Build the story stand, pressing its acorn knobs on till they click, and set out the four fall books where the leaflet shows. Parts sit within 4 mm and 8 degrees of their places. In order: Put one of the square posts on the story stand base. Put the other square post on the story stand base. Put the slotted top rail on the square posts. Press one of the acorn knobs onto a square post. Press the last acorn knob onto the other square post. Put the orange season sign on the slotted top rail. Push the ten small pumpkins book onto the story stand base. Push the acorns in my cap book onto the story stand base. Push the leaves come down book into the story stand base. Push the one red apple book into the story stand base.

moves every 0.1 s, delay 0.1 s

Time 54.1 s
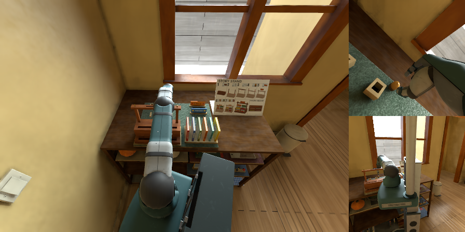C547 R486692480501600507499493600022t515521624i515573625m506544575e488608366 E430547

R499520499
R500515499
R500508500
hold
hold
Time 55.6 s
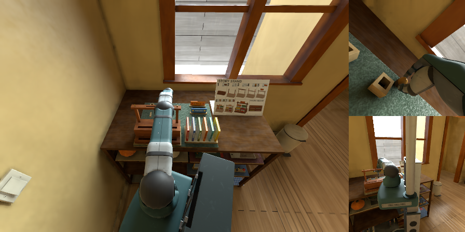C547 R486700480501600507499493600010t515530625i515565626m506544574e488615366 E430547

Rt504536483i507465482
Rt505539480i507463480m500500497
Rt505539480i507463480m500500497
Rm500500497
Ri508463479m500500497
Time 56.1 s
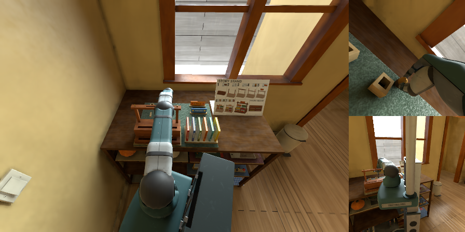C547 R486700480501600507499493600006t515532624i515562625m506544570e488615366 E430547

Rm500500497
hold
R500499500m500500497
R500493500
R499483500m500500497
R497468496
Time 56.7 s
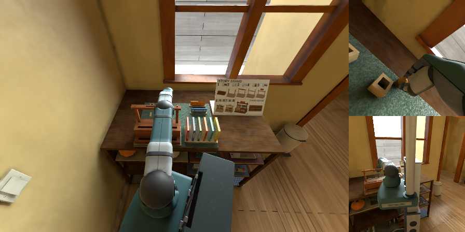C547 R486699480501600507499493600006t515532624i515562625m507544565e488615366 E430547

R494456491500499500500
R491448486
R489446483499498500500
R488444482
R488444482499498500500
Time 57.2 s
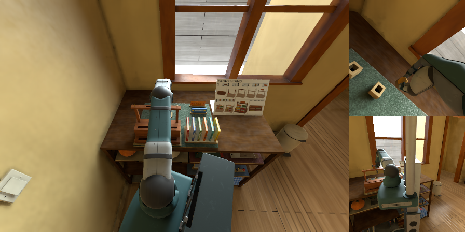C547 R482675475501600507497493600006t515532624i515562625m507544563e487591362 E430547

R488444482499498500500
R488444481499498500500
R488444481499498500500
R487444480498498500500
R484448477498497500500
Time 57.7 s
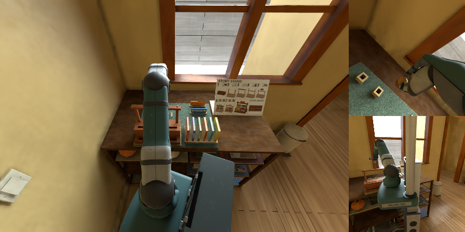C547 R476646465501600507494493600006t515532624i515562625m507544563e485568351 E430547

R480452472499497500500
R476462464499496500500
R472471458498495500500
R469483454498494500500
R467491452498493500500
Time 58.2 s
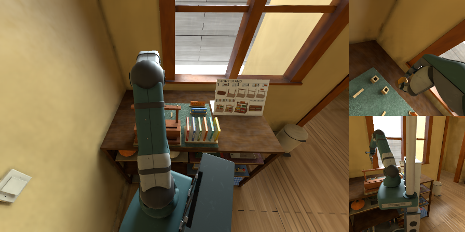C547 R465626448501600506487494599006t515532624i515562625m507544563e482551335 E430547

R466497450498492500500
R466499449498492500500
R465501450499492500500
R465502451499492500500
R467504453498491500500
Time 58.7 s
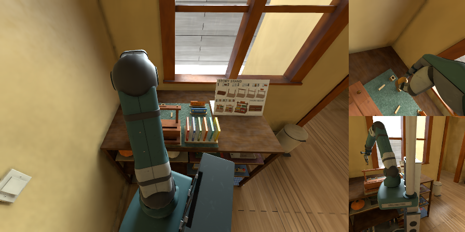C547 R449625423500600505474495596006t515532624i515562625m507544563e479540316 E430547

R470507457498492500500
R478511470498494500500
R486513484
R493509494499498500500
hold
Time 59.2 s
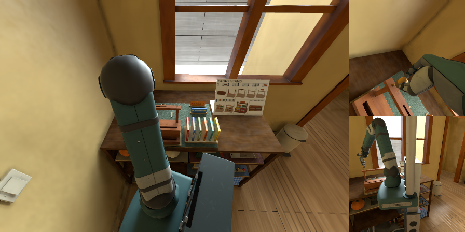C547 R438630407500600503465497594006t515532624i515562625m507544563e479536306 E430547

hold
hold
hold
hold
R499504500503499501500
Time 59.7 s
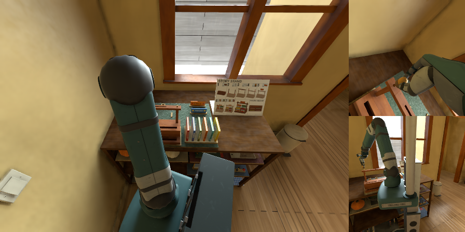C547 R438630407500600503464497593006t515532624i515562625m507544563e478536306 E430547

R499507500506499501500
R500507499505499501500
R500506500
R500505500
R500505500
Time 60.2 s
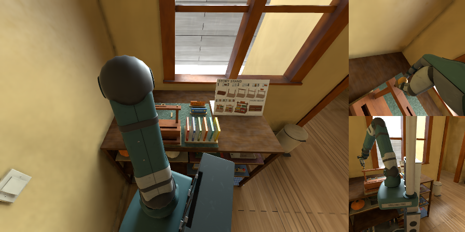C547 R438633407499600509463492592006t515532624i515562625m507544563e478536307 E430547

R500504500
R500504500t507538480m500501499
R500505500
R500506500
R500506500
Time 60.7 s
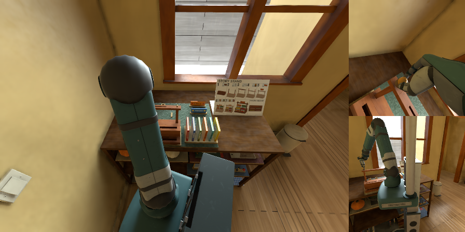C547 R438635407499600509463492592006t516532624i515562625m507545562e478537308 E430547

R500506500
R500506500
R500507500
R500509500
R500510500
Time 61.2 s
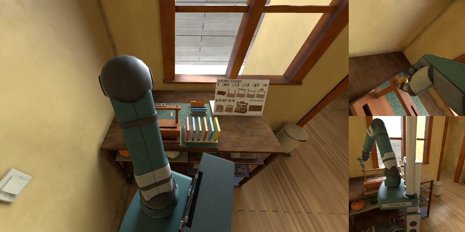C547 R437637407499600509463491592006t516532624i515562625m507545562e477537309 E430547

R500512500
R500513500t504538480
hold
hold
R500509500
R500506500
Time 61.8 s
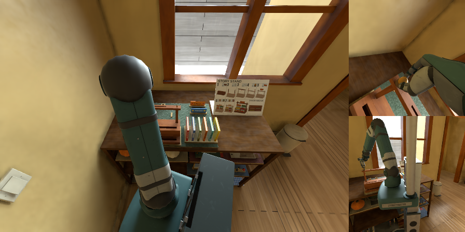C547 R437637408499600510463491592006t516533623i515563625m507545562e477537310 E430547

R500503500
R500499500
R500497500
R499496500
R500496500501500500500
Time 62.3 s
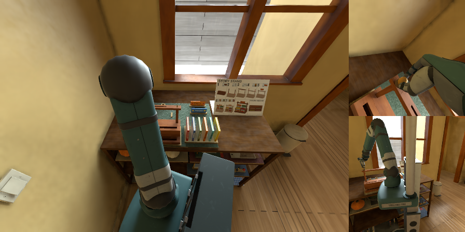C547 R438637407499600508463492593006t515533623i515562625m507545562e478537309 E430547

hold
hold
hold
R499501500
R499502500t504529487i506470486
R500502500t501511497i502489497
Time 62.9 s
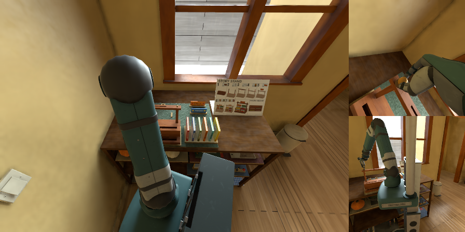C547 R438636407499600509463491592006t515533623i515562625m507545562e478537308 E430547

Rt500499500i500501500
Rt500497500i500503500
R500500500t500496500i500504500
Rt500490500i500509500m500499505
Rt500492500i500506500m500499506
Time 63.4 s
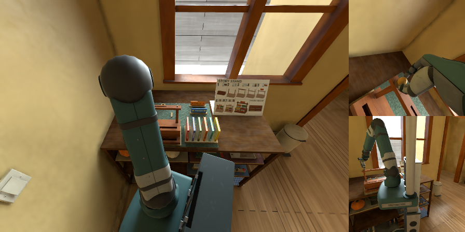C547 R438637407499600509463491592013t515528624i515567625m507545562e478537309 E430547

Rt500495500i500502500m500500507
Rm500500506
Rm500500505
Rt500500501m499500504
hold
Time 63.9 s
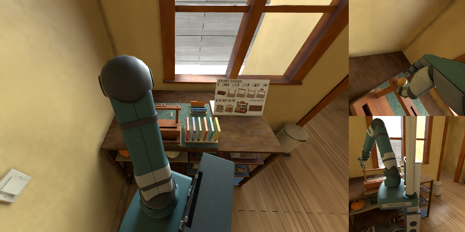C547 R438637407499600509463491592021t515522624i515571625m507544573e478537309 E430547

Rm500500501
R500499500t500501500
R500492500
R502485501t500499500i500501500
R510479505497502499500t500499500
R522478511493504497500
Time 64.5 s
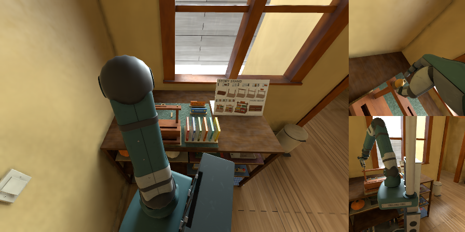C547 R438633407499600509463492593021t515522625i515572625m506544574e478536307 E430547

R538486520489508496500
R551496527486510495500
R557502529484511495500
R560505529483510495500
R561511527483510496500
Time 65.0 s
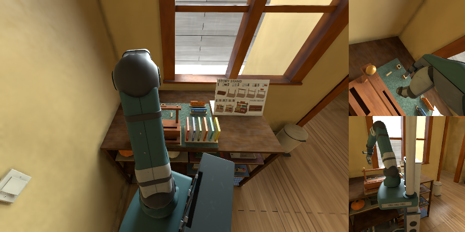C547 R460628417506599486478515596022t515521625i515572625m506544574e481539315 E430547

R561518525484510497500
R558529520486510499500
R554539514487509499500
R546549506489507500500
R540556501492506500500
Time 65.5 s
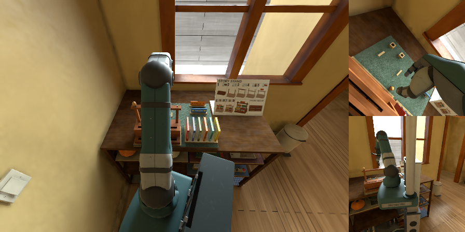C547 R488642427505591459495541591022t515521625i515572625m506544574e488552336 E430547

R533559498494505500500
R527559497495504500500
R517557497497502500500
R509555496499501500500
R504552495500501500500
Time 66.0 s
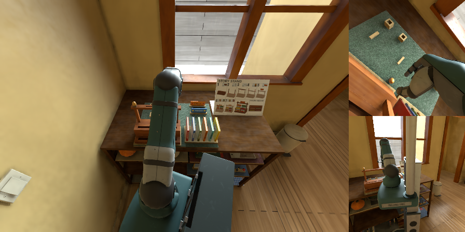C547 R501671425501587450501550587022t515521625i515572625m506544574e495566349 E430547

R502548495
R500537496
R500525497
R500512499
R500504499
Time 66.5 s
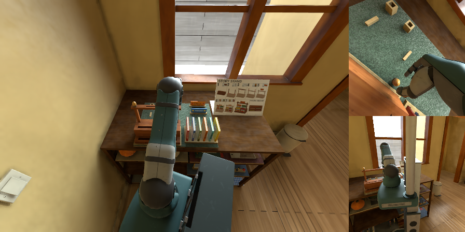C547 R502691423501586450501550586022t515521625i515572625m506544574e497576355 E430547

hold
hold
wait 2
R500506498
R500512496
R500518494
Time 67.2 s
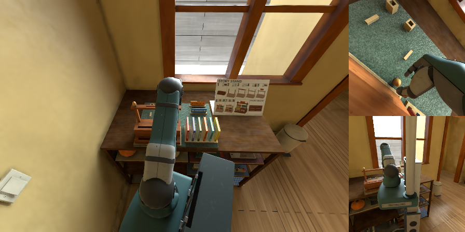C547 R502693423501587450501550587022t515521625i515572625m506544574e497576356 E430547

R499520494
R499519495
R499516495
R500508497
hold
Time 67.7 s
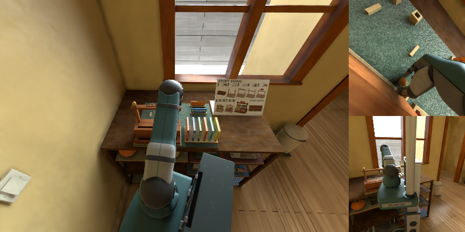C547 R502701420501587450501550587021t515521625i515571625m506544574e497580357 E430547

hold
Rt500506500i499496501
hold
Rt500506500i500495500
Rt500505500i501492500
R500501500t500507498i501491498
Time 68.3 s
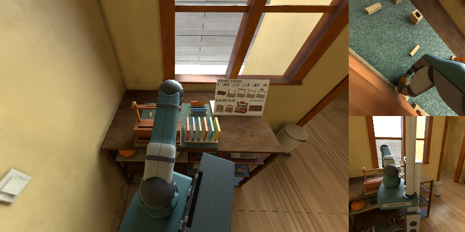C547 R502701420501587450502550587015t515526625i515568626m506544574e497580358 E430547

Rt502523492i504476491m500500498
Rt505538483i507464482m500500497
Rt506542480i508461479m500500497
Ri508461479m500500497
Rm500500497
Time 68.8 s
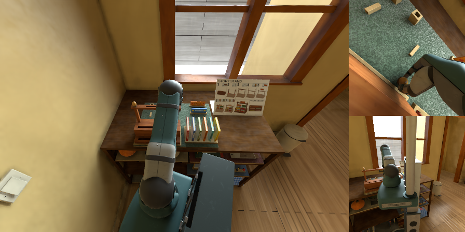C547 R502701421501587450502550587010t515529624i515563625m507544572e497580358 E430547

Rt505540480i508463480m500500497
Rm500500497
hold
R499502498m500500497
R499496499
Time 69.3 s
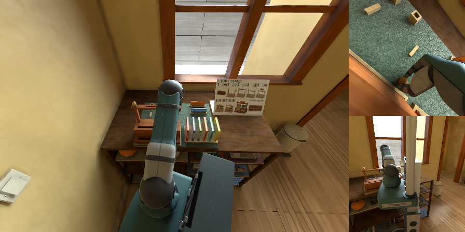C547 R502701421501587451502549587008t515530624i515562625m507544567e497580358 E430547

R499488500m500500497
R500475502
R501463504
R501453502501501500500
R501447500502502500500
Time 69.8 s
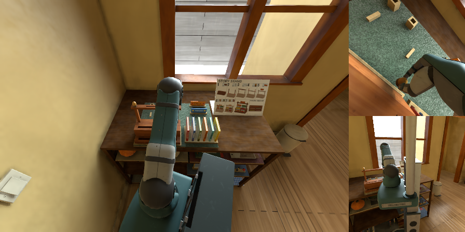C547 R502692421501587450502550587007t515530624i515561625m507544563e497575355 E430547

R501443499502502500500
R501443499502502500500
R501443500
R501443500501501500500
R501443499502502500500
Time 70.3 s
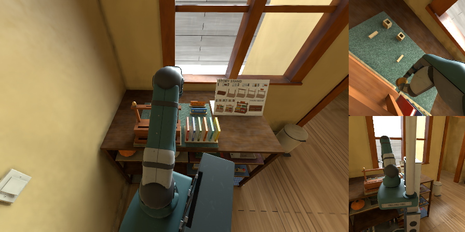C547 R503664421499589454504546589007t515530624i515561625m507544563e496560344 E430547

R501444498502502500500
R502446493503503500500
R503451486504504500500
R505465474505505500500
R506481466505506500500
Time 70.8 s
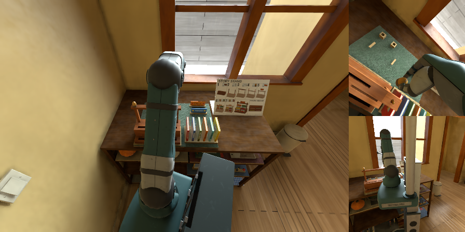C547 R503636419497591459509541591007t515531624i515561625m507544563e494548330 E430547

R505493469504505500500
R503499478503504500500
R502502489
R501501497
hold
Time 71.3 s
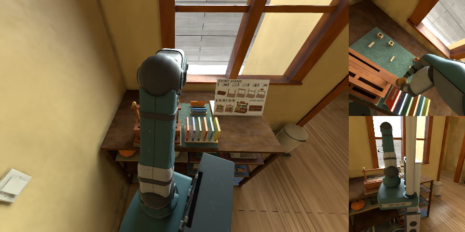C547 R505631406494594466516534593007t515531624i515561625m507544563e493539316 E430547

Rt507539480i508464480m500501499
hold
R500499499503499499500
R500498498506497498500
R499497497510496497500
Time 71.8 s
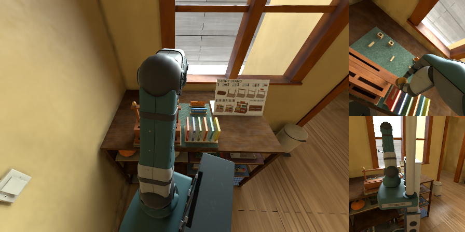C547 R505631406495594467515533593008t517531624i515561625m507545562e493539315 E430547

R499497497512496496500
R499497498511496497500
R499497498508497497500
hold
hold
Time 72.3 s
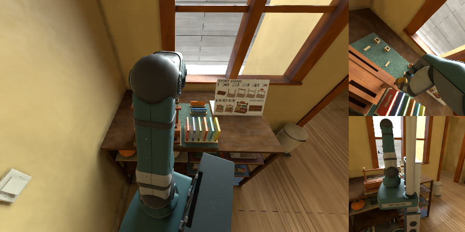C547 R505630406502599483510516598008t517531624i515561625m507545562e492536307 E430547

R500500500500500500500
hold
Rt504539480
R501504499501499499500
R501508499
R501508500501499499500
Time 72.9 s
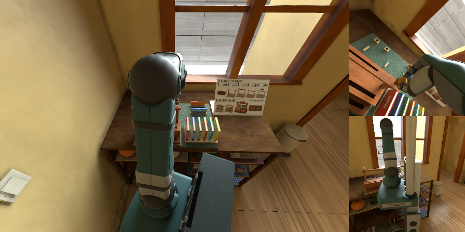C547 R506631406503599485509514599008t517531624i515561625m507545562e492536306 E430547

R500506500
R500505500
R500505500
R500505500
R500505500
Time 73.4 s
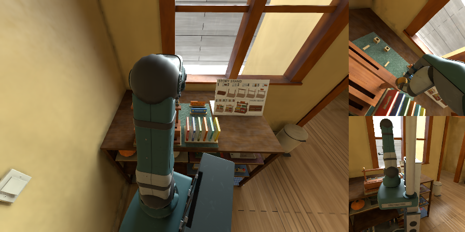C547 R506634406504599486509514599008t517531624i515561625m507545562e492536307 E430547

R500505500
R500505500t503539480
R500506500
R500506500
R500506500
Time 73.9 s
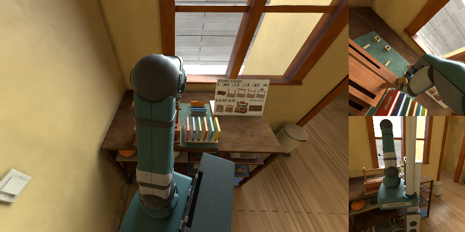C547 R506636406504599486509514599008t516531624i515561625m507545562e492537309 E430547

R500506500
R500507499
R500509499
R500510499
R500511499
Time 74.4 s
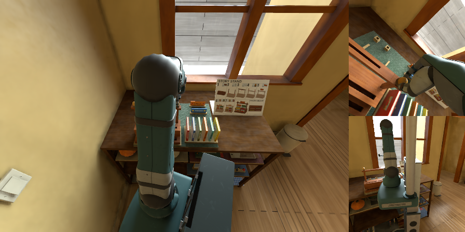C547 R506638406504599487509513599008t516531623i515562625m507545562e492537310 E430547

R500511499i508463479
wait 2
R500508499
R500504499
R500501500
R500498500
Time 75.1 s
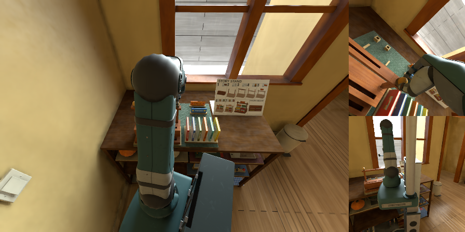C547 R506638406504599486509514599008t516531623i515561625m507545562e492537310 E430547

R500496500
R500494500
hold
hold
hold
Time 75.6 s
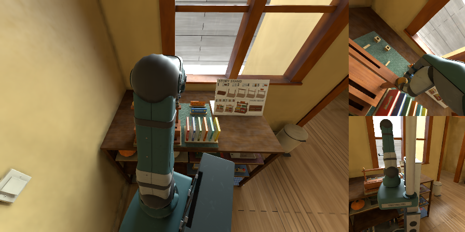C547 R506636406504599486509514599008t516531623i515561625m507545562e492537308 E430547

R501501500
R501503500t503530488i506471486
Rt501511497i502489497
R500502500t500499500i500501500
Rt500497500i500503500
Rt500496500i500504500
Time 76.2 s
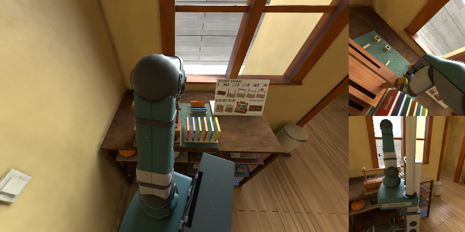C547 R506637406504599486509514599011t516529624i515564625m507545562e492537309 E430547

Rt500492500i500508500m500499505
Rt500494500m500499506
Ri500504500m500500506
Rt499500500m499500506
Rm499500505
